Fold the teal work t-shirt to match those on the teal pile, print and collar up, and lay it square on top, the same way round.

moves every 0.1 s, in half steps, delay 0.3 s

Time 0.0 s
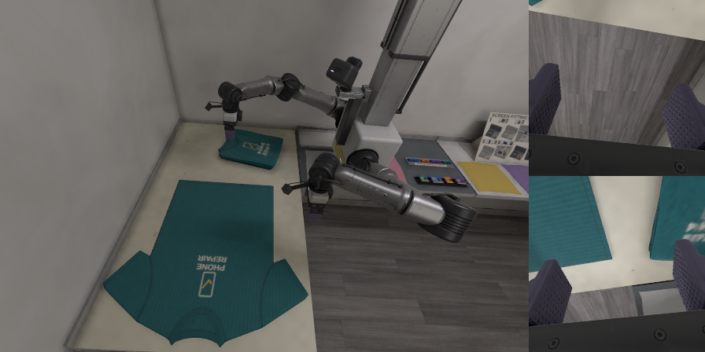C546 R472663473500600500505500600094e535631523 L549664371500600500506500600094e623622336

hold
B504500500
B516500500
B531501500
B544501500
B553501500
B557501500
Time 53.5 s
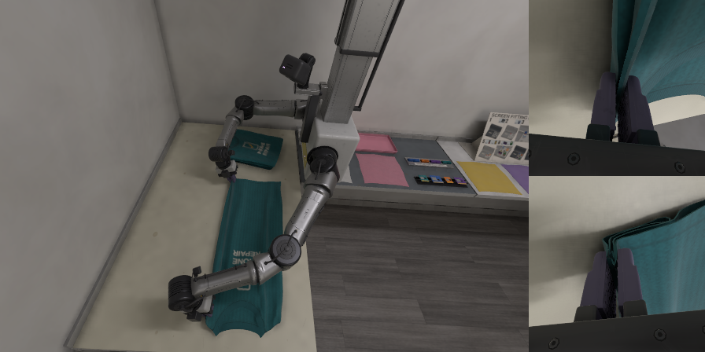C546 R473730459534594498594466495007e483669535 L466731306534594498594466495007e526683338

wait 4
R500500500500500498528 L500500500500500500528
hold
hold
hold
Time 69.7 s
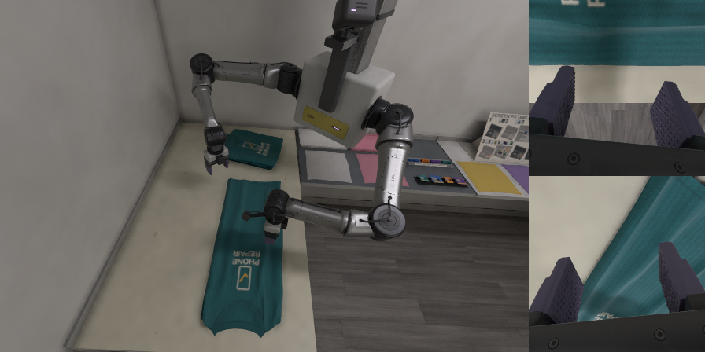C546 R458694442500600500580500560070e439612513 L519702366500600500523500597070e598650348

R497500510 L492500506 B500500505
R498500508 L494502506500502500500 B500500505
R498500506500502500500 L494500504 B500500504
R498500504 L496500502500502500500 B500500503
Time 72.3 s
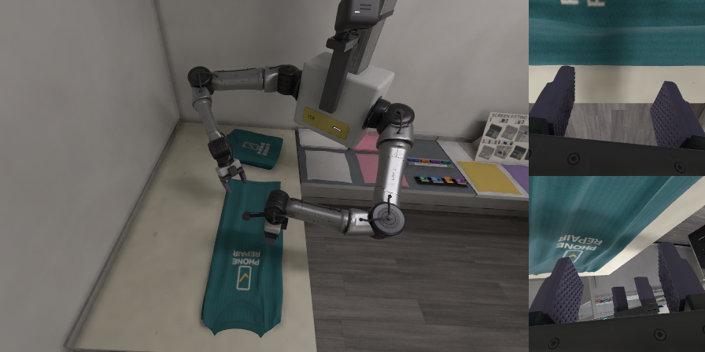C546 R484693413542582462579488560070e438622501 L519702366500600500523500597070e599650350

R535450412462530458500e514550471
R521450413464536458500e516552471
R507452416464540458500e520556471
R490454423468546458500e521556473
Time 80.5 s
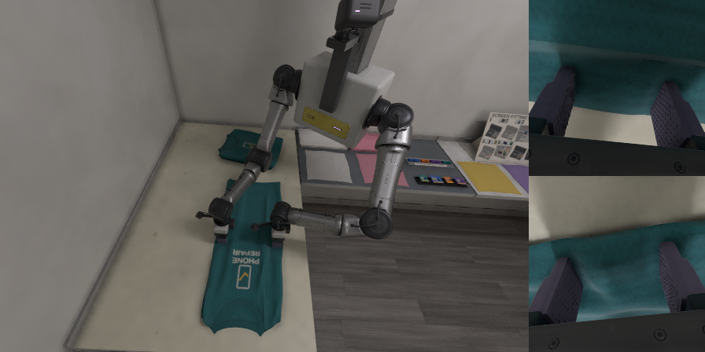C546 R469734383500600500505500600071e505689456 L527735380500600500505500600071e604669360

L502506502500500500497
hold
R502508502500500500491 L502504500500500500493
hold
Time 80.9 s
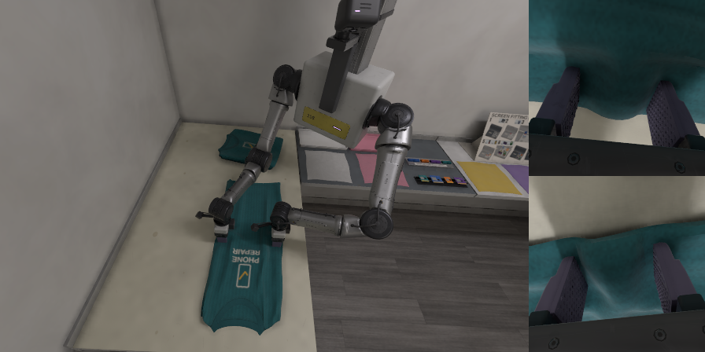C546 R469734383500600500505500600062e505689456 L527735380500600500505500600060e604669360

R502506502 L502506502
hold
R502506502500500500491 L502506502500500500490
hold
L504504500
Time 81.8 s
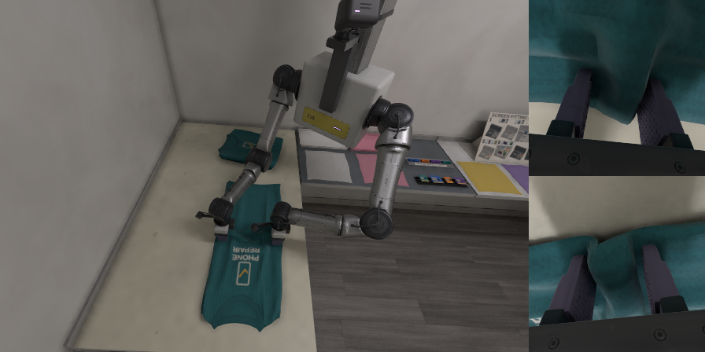C546 R469734383499600500505500600044e505689456 L527735380499600500506500600044e604669360

L504506502
R502506504500500500491 L504506502500500500491
hold
hold
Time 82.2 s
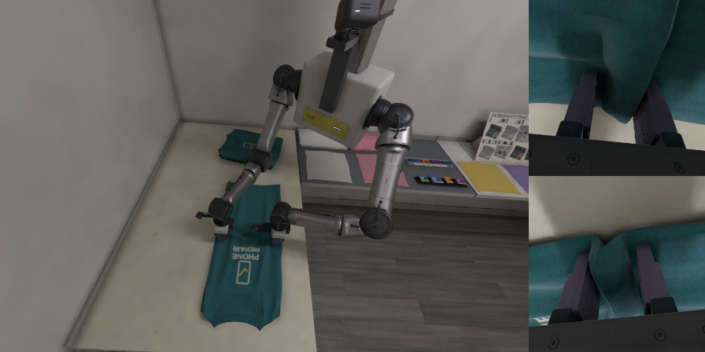C546 R469734382500600500505500600035e505689456 L527735380500600500506500600035e604669360

R502508502
R502508502500500500490 L504506502500500498490
hold
hold
L502508502
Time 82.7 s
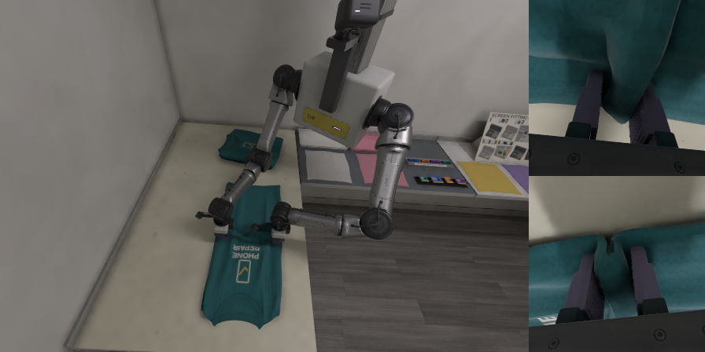C546 R469734382500600499505501600027e505689456 L527735380499600500506500600027e604669360

R504506504500500500491 L502506502500500500491
R502506504500500500491 L504506502500500500491
R502508504502500500494 L504508502500500500495
R502508504502500500494 L504506502500500498495
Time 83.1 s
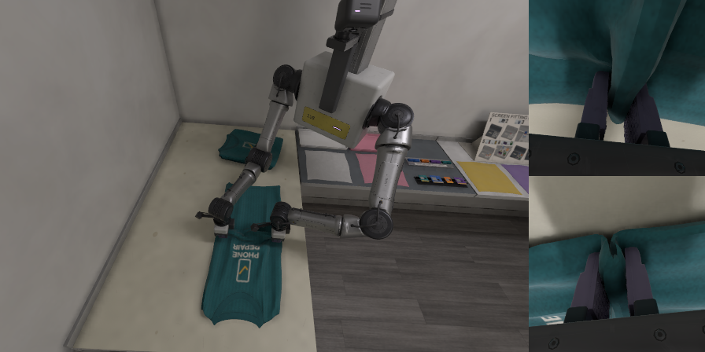C546 R469734382500600499505501600014e505689456 L527735380500600500506500600014e604669360

R502506504500500500495 L504506502500500498495
R502506504500500500495
R502508502500500500495
L504508502
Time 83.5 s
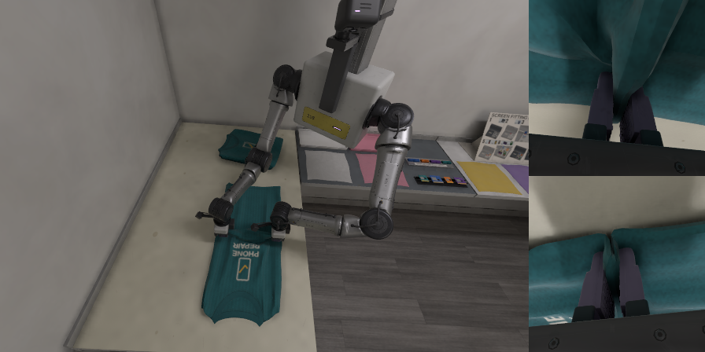C546 R469734382500600500505500600009e505689456 L527735380500600500506500600011e604669360

hold
hold
R502506504
L504506502
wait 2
R502498504 L504498502
R502488504 L504488502
R502474502 L504472502
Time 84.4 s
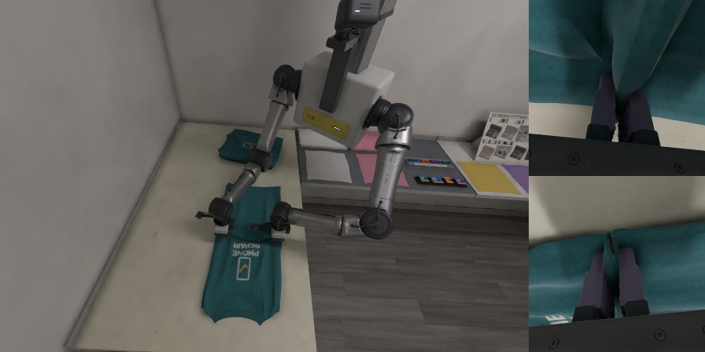C546 R469734382500600499505501600009e505690456 L527735380500600500506500600008e604669360

R500458500 L502458500
R498452498502500498500 L500452498502498500500
R498452498 L500452498
R500452500 L500452500
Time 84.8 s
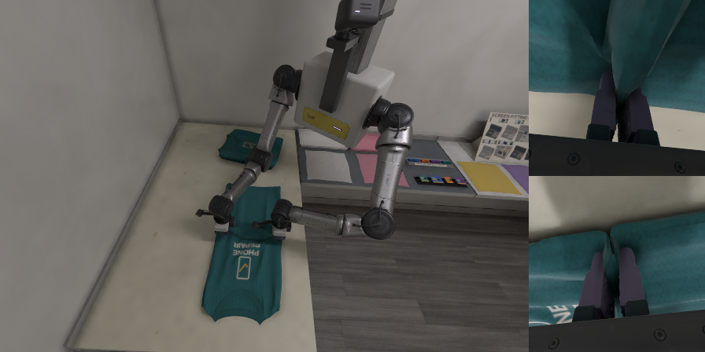C546 R470730383500600499505501600009e506690457 L528730380500600500506500600007e604668359

R500454500 L500454500
R500466500 L500464500
R498478500 L500476500
R500490500 L500490500
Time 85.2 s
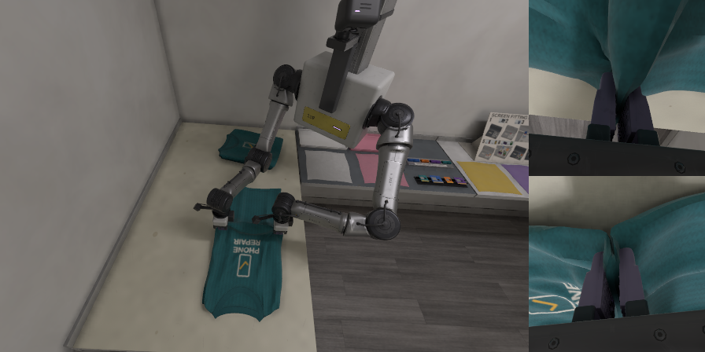C546 R469719383500600500505500600009e505688455 L528720380500600500505500600007e605664356

hold
hold
hold
L500500500
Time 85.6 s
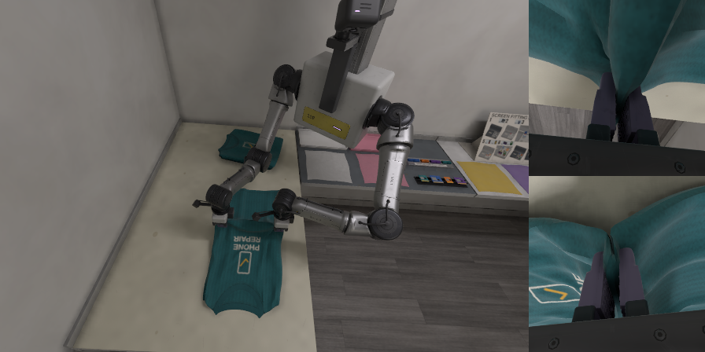C546 R469715383501600500505500600009e504688454 L528715380500600501505499600007e605662354

hold
R500498500 L500498500
R500492500e498492500 L500494500e498488498
R500484500e498484500 L500486500e498480498
R498478500e498476500 L500476498e500476500
R498472500e498470500 L500470500e500470500
R500464500e500462500 L500464500e498462500
R500456500e500458500 L500456500e498458500
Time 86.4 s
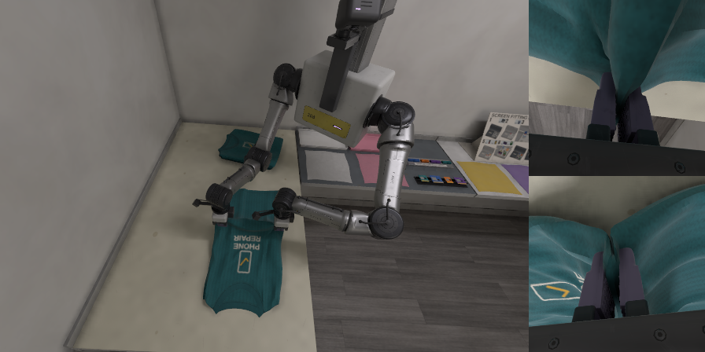C546 R469713383501600500505500600009e504686454 L528714380500600501505499600007e605660354

R500450500e500456498 L500450500e500456498
R500448500e498456498 L500448500e498454498
R500454500e498458498 L500454500e498456500
R500460500e500458500 L500460500e500460500
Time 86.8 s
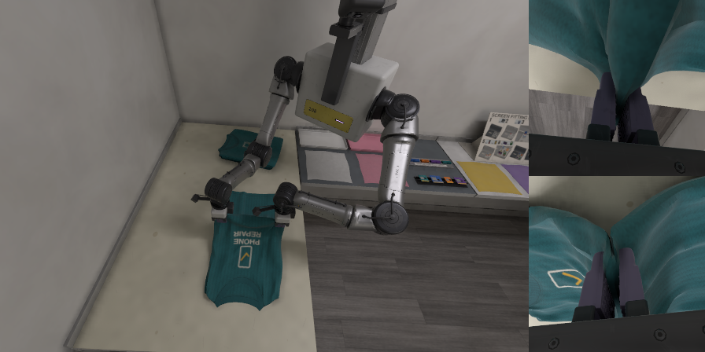C546 R469705383501600500505500600009e504678454 L528705380500600501505499600007e605652354

R500458500e500458500 L500458500e500458500
R500456500e500458498 L500456500e498458500
R500460498e500460500 L500460498e500460500
R500460500e500460500 L500460500e500460500
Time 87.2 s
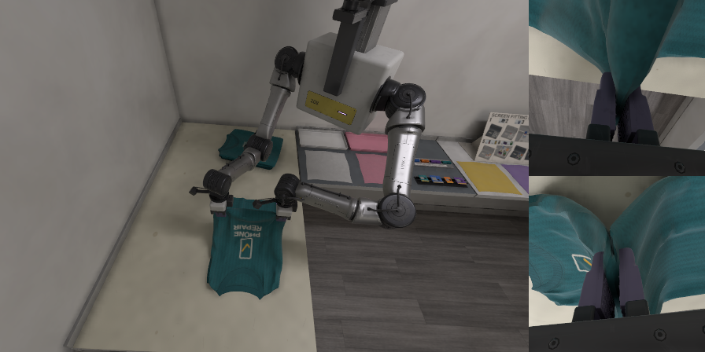C546 R469695383501600500505500600009e504669454 L528695380500600501505499600007e605642354

R500460500e500460500 L500462500e498460500
R500462500e500460500 L500462500e498462500
R500462500e500460500 L500462500e500462502
R500458500e500458500 L500458500e500460500
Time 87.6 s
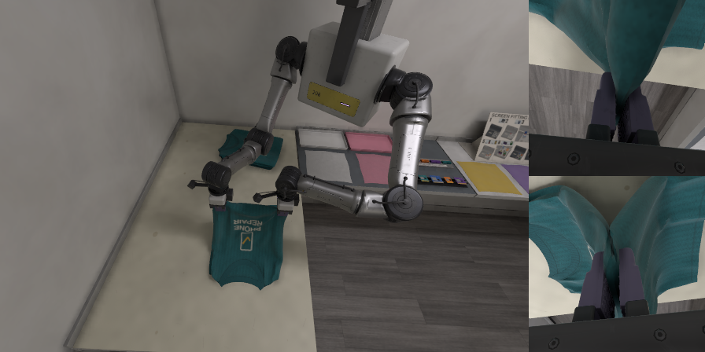C546 R469686383500600500505500600009e504660454 L528686380500600501505499600007e605633354

R500460500e500458500 L500460500e498458500
R500458498e500458500 L500458500e498458500
R500458500e500458500 L500458500e498460500
R500456500e500458500 L500456500e498458500
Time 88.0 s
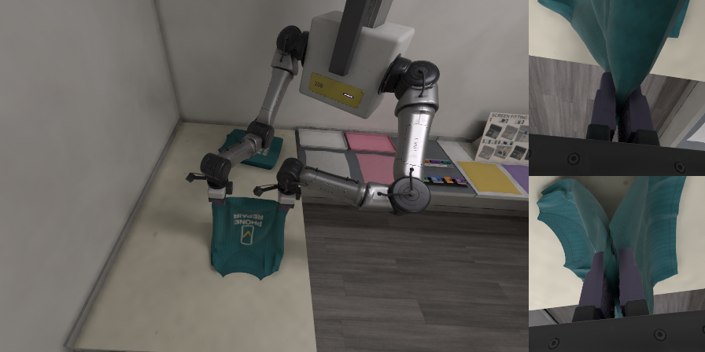C546 R469677383501600500505500600009e504651454 L528677380500600501505499600007e605624354

R500460500e500458500 L500460500e498458500
R500460500e500458500 L500460498e500458500
R500458500e500458500 L500458500e500458500
R498456500e500458500 L500456500e498458500
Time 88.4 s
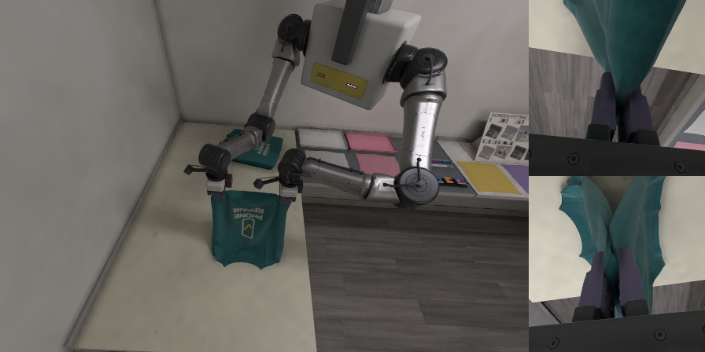C546 R469668383500600500505500600009e504641454 L528668380500600501505499600007e605615354

R498458500e500458500 L500458500e498460500
R500460500e500458500 L500460500e498460500
R500458500e500458500 L500460500e498460500
R500458500e500458500 L500458500e498458500
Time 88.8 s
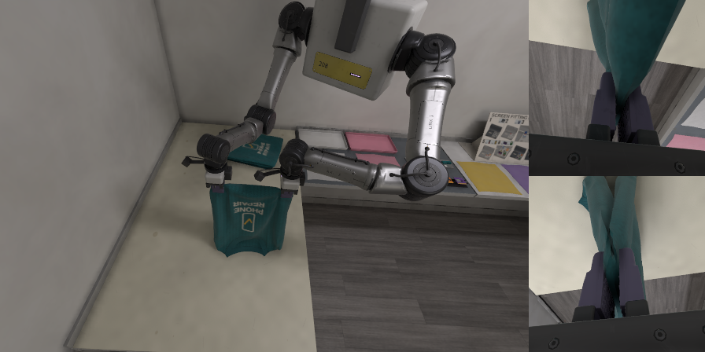C546 R469659383500600500505500600009e504632454 L528659380500600501505499600007e605605354

R500458500e500458500 L500458500e498460500
R500460500e500458500 L500458500e500460500
R500458500e500458500 L500458500e498458500
R500458500e500458500 L500458500e498458500
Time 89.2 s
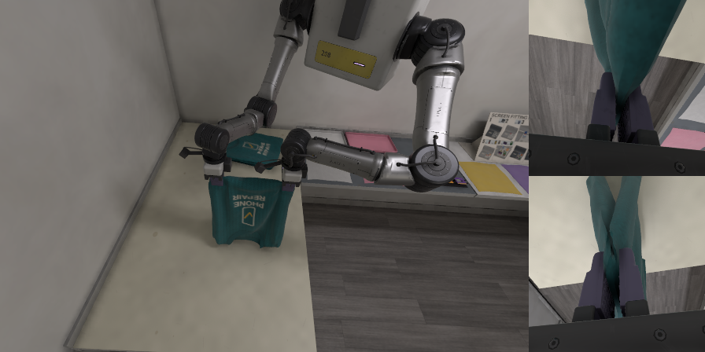C546 R469649383500600500505500600009e504623454 L528650380500600501505499600007e605596354

R500462500e500460500 L500464498e500460502
R500472500e500462502 L500472500e500464504
R500480500e500472502 L500480500e498474502
R500486500e500484500 L500486500e498486502
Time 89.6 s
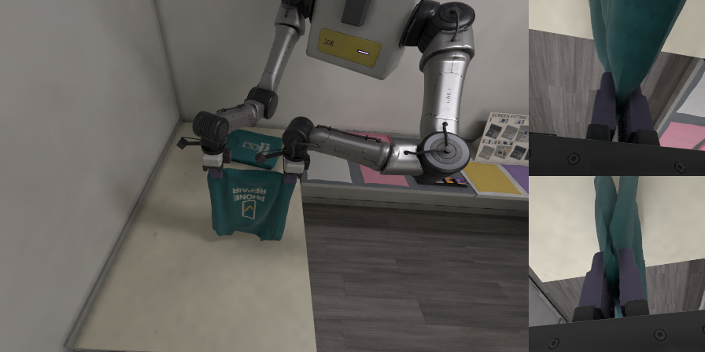C546 R469640383500600500505500600009e504614454 L528640380500600501505499600007e605587354

hold
hold
hold
hold
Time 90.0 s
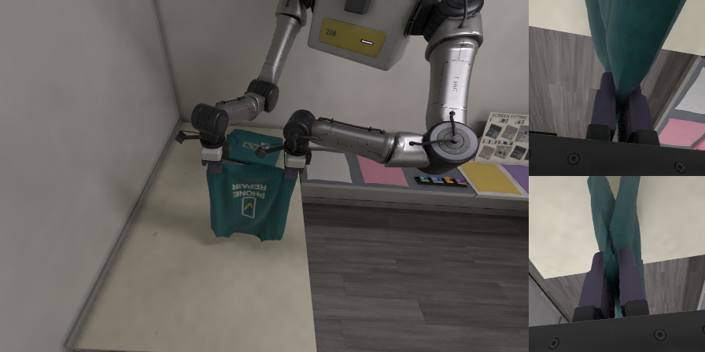C546 R469636383500600500505500600009e504608454 L528636380500600501505499600007e605582354

hold
L500498500
hold
hold
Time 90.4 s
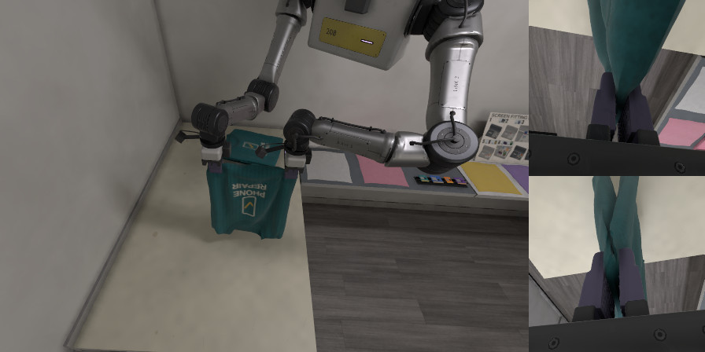C546 R469635383500600500505500600009e504608454 L528636380500600501505499600007e605581354

hold
hold
hold
hold
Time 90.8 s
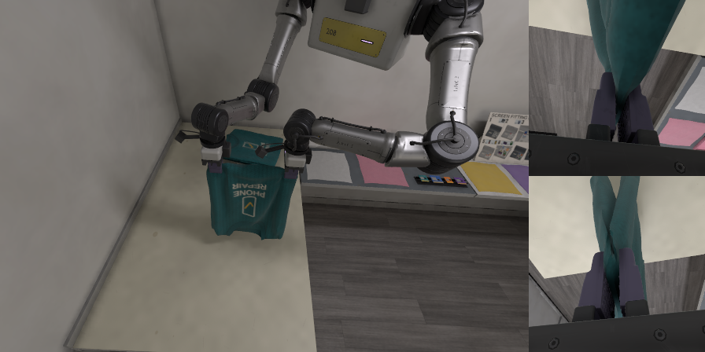C546 R469635383500600500505500600009e504608454 L528635380500600501505499600007e605581354

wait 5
B500500497
B500500489
B500500480
B500500471
B500500463
B500500455
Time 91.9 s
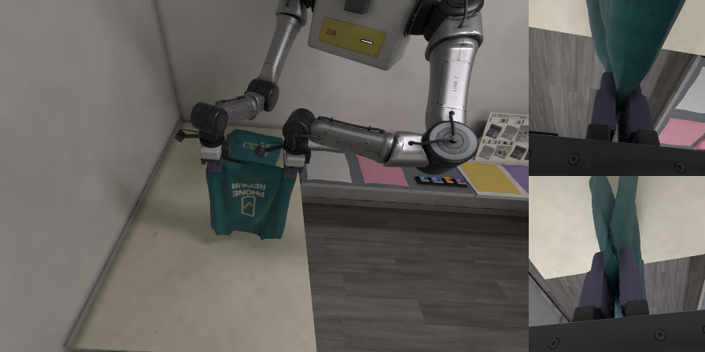C546 R468635384501600500506500600009e504608455 L527635380500600501506499600007e603581354

B500500448
B500500441
B500500436
B500500431
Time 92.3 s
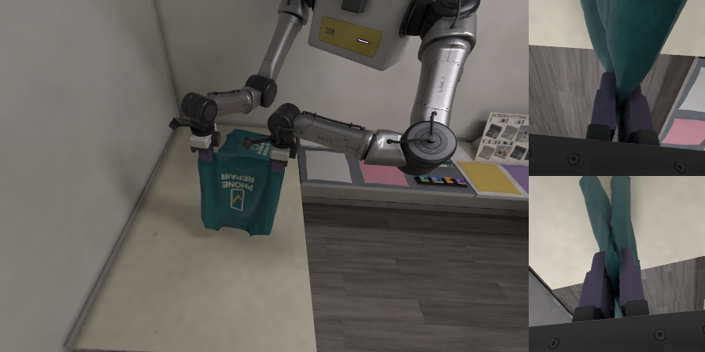C546 R459635398501600500517500599009e502608464 L516635387500600501517499599007e590581353

B500500427
B500500423
B500500420
B500500419
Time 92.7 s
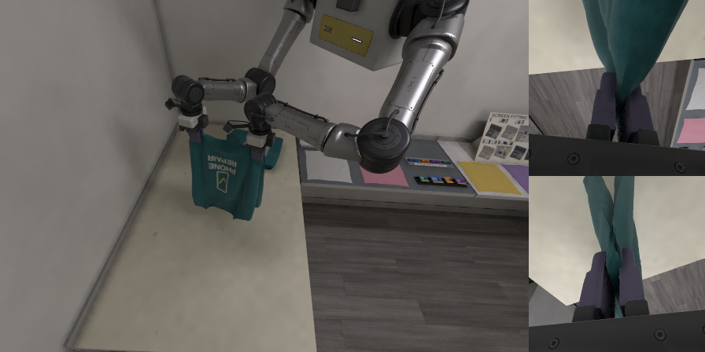C546 R446635423501600500536500593009e501608480 L500635402500600500536499593007e565581354

B500500419
B500500420
B500500422
B500500425
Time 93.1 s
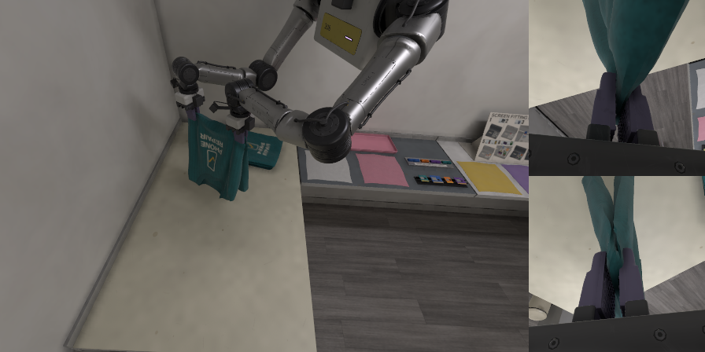C546 R437635458501600500557500582009e504608500 L485635425500600500557499582007e536581362

B500500429
B500500433
B500500439
B500500445
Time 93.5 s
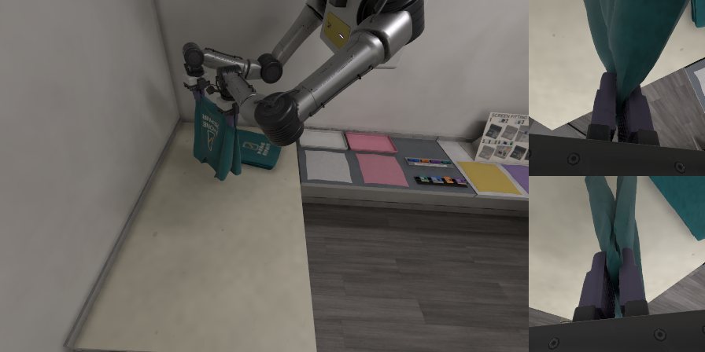C546 R437635494500600500575500566009e512608519 L475635450501600500575499566007e510581377

B500500452
B500500459
B500500468
B500500476
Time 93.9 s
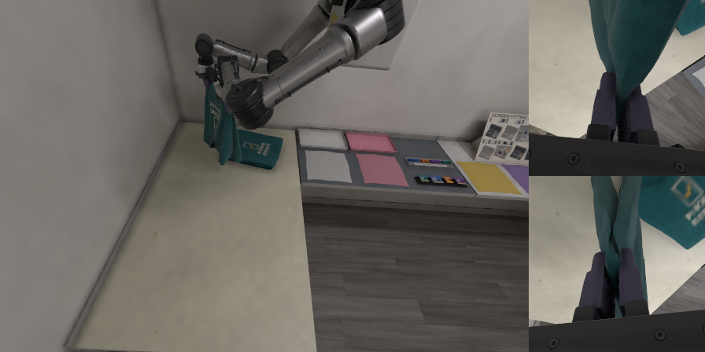C546 R443635522500600500586500551009e521608532 L472635471501600500586499551007e492581393

B500500485
B500500493
hold
hold
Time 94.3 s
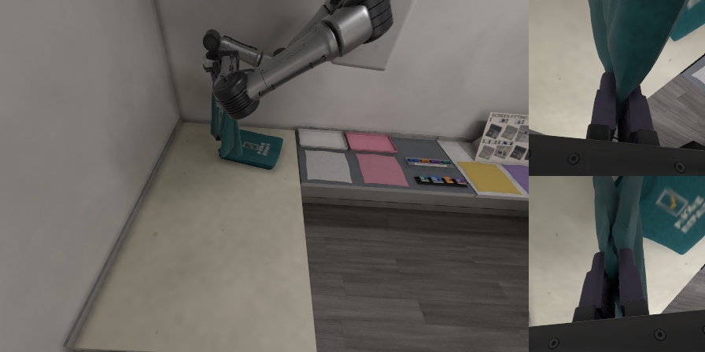C546 R448635536500600500591500541009e527608538 L472635483501600500591499541007e484581403

hold
hold
hold
hold
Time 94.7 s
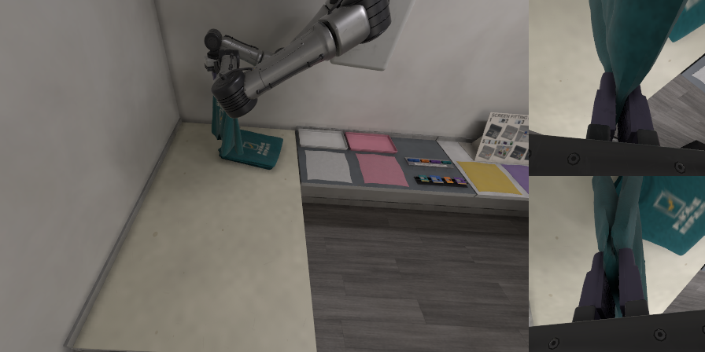C546 R449635538501600500592500540009e528608539 L472635484501600500592499540007e483581404

hold
hold
hold
R500500500
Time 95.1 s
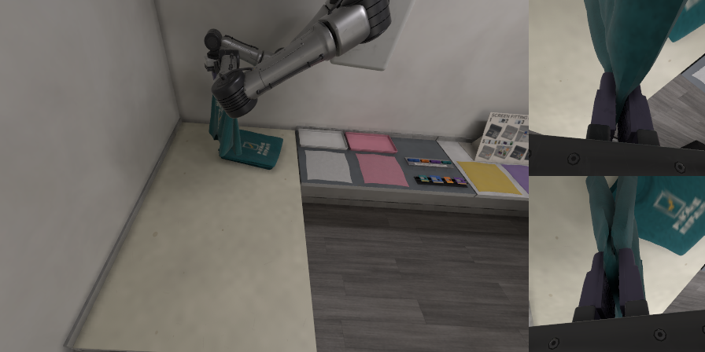C546 R449635538501600500592500540009e528608539 L472635484501600500592499540007e483581404

hold
hold
hold
hold
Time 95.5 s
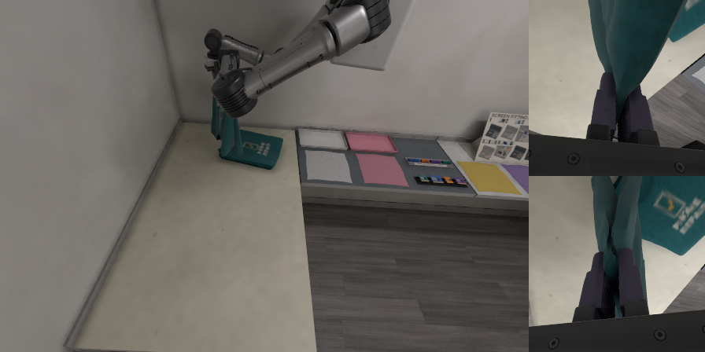C546 R449635538500600500592500540009e528608539 L472635484501600500592499540007e483581404

hold
hold
hold
hold
